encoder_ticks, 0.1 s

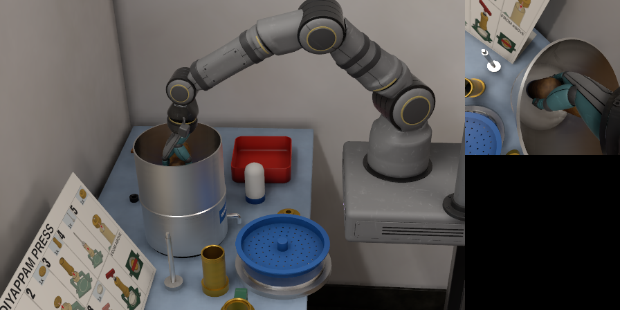R joints -23 38 -23 88 16 50 5, 516 53 936, -48 9 -87, 86 -16 -49, 51, tips 17 36 104, 17 101 98, 1 98 105. Torso joints 582. Base. Camera 237 1311 1780, 12 -84 -53, -99 -11 -5
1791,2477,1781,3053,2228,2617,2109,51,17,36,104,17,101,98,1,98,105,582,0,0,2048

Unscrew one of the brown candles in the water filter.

1902,2478,1902,3020,2205,2630,1716,36,18,60,92,18,93,103,3,84,108,582,0,0,2048
